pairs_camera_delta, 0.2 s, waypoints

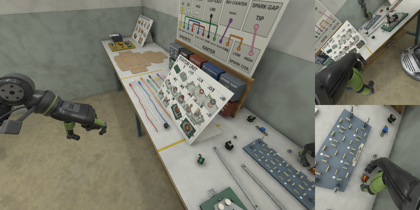R 628 250 558, 12 97 22, -22 -19 96, 44, tips 15 17 125, 24 76 126, 6 76 125, -9 40 66, -22 39 59. L -221 102 458, 0 76 65, -96 17 -20, 37, tips 15 -11 114, 15 -83 115, 6 -43 74, -10 -40 66, -21 -39 60. Base. Head 6 41. Camera 1384, 0 -75 -66

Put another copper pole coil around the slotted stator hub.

R: position x=+0 y=+1 z=+1 rotation rx=+0.1 ry=+0.0 rz=+0.0 grip=-1 thumb thumb_x=+0 thumb_y=+0 thumb_z=+0 index index_x=+0 index_y=+0 index_z=+0 middle middle_x=+0 middle_y=+0 middle_z=+0 ring ring_x=+0 ring_y=+0 ring_z=+0 little little_x=+0 little_y=+0 little_z=+0 | L: position x=+0 y=+0 z=+0 rotation rx=+0.0 ry=+0.0 rz=-0.1 grip=+1 thumb thumb_x=+0 thumb_y=+0 thumb_z=+0 index index_x=+0 index_y=+0 index_z=+0 middle middle_x=+0 middle_y=+0 middle_z=+0 little little_x=+0 little_y=+0 little_z=+0 | base forward=+0 left=+0 turn_left=+0.0 | head pan=+0.1 tilt=+0.0
